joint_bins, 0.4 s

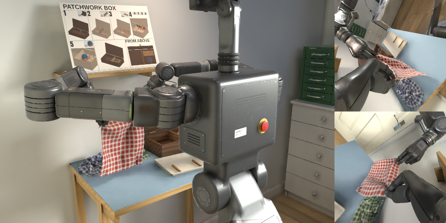R joints 99 25 -93 100 89 -49 -19, 472 47 252, 34 0 -94, 0 100 -1, 0, tips 13 42 124, 23 43 123, 4 49 126, -10 43 56, -22 42 51. L joints 101 60 -95 99 119 -65 -77, 471 228 251, 34 0 -94, 24 97 9, 0, tips 16 -43 122, 23 -56 125, 6 -52 123, -10 -43 56, -22 -42 51. Torso joints 323. Base. Camera -632 683 604, 79 -56 -26, -58 -81 -2

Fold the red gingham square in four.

128 128 128 128 128 128 128 0 128 128 128 128 128 128 128 128 128 128 128 128 128 128 128 128 128 128 128 128 128 128 0 128 128 128 128 128 128 128 128 128 128 128 128 128 128 128 128 128 128 128
